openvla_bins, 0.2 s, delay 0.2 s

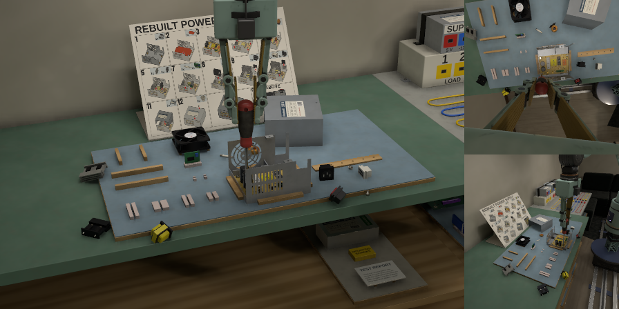R 28 -90 1471, 2 89 45, 100 -3 2, 30. Base. Camera 816, -3 -89 -46

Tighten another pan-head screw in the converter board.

127 129 128 126 74 100 31 128 128 128
